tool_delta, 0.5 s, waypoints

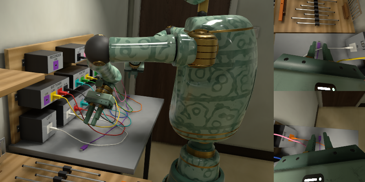R -2 383 1574, -6 74 67, 100 0 9, 26. L -153 425 955, -30 74 -60, -89 1 45, 23. Base. Camera 531, 2 29 96, 100 -7 0

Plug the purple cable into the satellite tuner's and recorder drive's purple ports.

R443481539487501515500 L473510511505499495500 B500500500
